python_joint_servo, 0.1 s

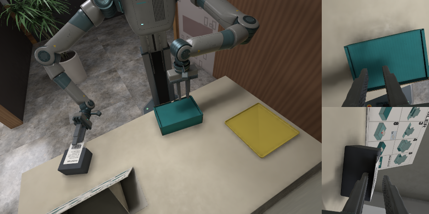R joints 46 66 -108 89 -59 -65 61, 614 -564 79, 98 -16 -11, 11 -1 99, 30. L joints 72 21 -79 102 74 -97 78, 568 43 197, 0 0 -100, 1 -100 0, 30. Torso joints 830. Base. Camera 1138 -107 790, -67 3 -74, 20 97 -14
right.servo_j([0.805, 1.150, -1.887, 1.559, -1.034, -1.127, 1.057])
right.gripper.move(0.030)
left.servo_j([1.256, 0.371, -1.381, 1.776, 1.292, -1.699, 1.369])
left.gripper.move(0.030)
torso.move(0.830)
base.move(0.000, 0.000, 0.000)

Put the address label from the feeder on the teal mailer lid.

right.servo_j([0.804, 1.149, -1.887, 1.559, -1.034, -1.127, 1.058])
right.gripper.move(0.000)
left.servo_j([1.256, 0.371, -1.381, 1.775, 1.292, -1.699, 1.369])
